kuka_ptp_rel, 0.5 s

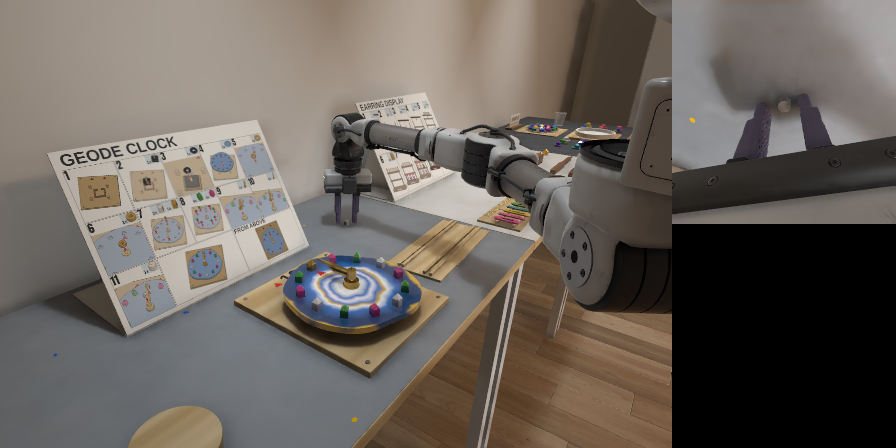R joints 41 91 -91 49 -89 90 -139, 895 -198 19, 0 0 -100, -55 -83 0, 30. Torso joints 601. Base. Camera 127 479 426, 71 -59 -38, -64 -77 1

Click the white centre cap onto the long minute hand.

PTP_REL {A1 -0.06, A2 -0.20, A3 -0.11, A4 -0.24, A5 -0.07, A6 -0.20, A7 -0.18}
GRIP(0.0)
